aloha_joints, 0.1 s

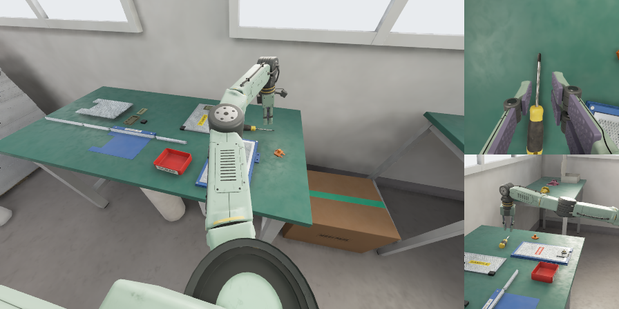R joints -24 99 89 42 -103 -92 -120, 923 -2 80, 3 -16 -99, -98 -19 0, 27. Torso joints 561. Base. Head 13 47. Camera 234 18 530, 67 16 -73, 23 -97 0
[-0.419, 1.724, 1.557, 0.726, -1.802, -1.614, -2.087, 0.22, 0.561, 0.000, 0.000, 0.000, 0.231, 0.818]

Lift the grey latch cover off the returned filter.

[-0.470, 1.742, 1.540, 0.813, -1.808, -1.627, -2.123, 0.34, 0.561, 0.000, 0.000, 0.000, 0.232, 0.818]
